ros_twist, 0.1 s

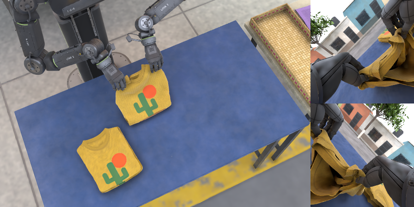R 431 -13 922, 29 6 -96, 93 21 30, 1, tips 14 31 105, 18 44 106, 3 44 105, -9 35 100, -23 40 92. L 431 138 923, 30 -6 -95, -93 20 -30, 0, tips 14 -28 104, 18 -41 105, 3 -37 104, -10 -38 102, -23 -40 92. Base. Camera 1172 -218 2268, -40 19 -90, 50 87 -4

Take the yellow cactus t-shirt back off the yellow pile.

right_twist: {linear: {x: -0.066, y: -0.005, z: -0.056}, angular: {x: -0.02, y: 0.05, z: 0.00}}
right_gripper: {position: 0.000}
right_thumb: {thumb_x: 0.000, thumb_y: 0.000, thumb_z: 0.000}
right_index: {index_x: 0.000, index_y: 0.000, index_z: 0.000}
right_middle: {middle_x: 0.000, middle_y: 0.000, middle_z: 0.000}
right_ring: {ring_x: 0.000, ring_y: 0.000, ring_z: 0.000}
right_little: {little_x: 0.000, little_y: 0.000, little_z: 0.000}
left_twist: {linear: {x: -0.064, y: -0.001, z: -0.055}, angular: {x: 0.01, y: 0.05, z: 0.00}}
left_gripper: {position: 0.000}
left_thumb: {thumb_x: 0.000, thumb_y: 0.000, thumb_z: 0.000}
left_index: {index_x: 0.000, index_y: 0.000, index_z: 0.000}
left_middle: {middle_x: 0.000, middle_y: 0.000, middle_z: 0.000}
left_ring: {ring_x: 0.000, ring_y: 0.000, ring_z: 0.000}
left_little: {little_x: 0.000, little_y: 0.000, little_z: 0.000}
cmd_vel: {linear: {x: 0.000, y: 0.000}, angular: {z: 0.00}}
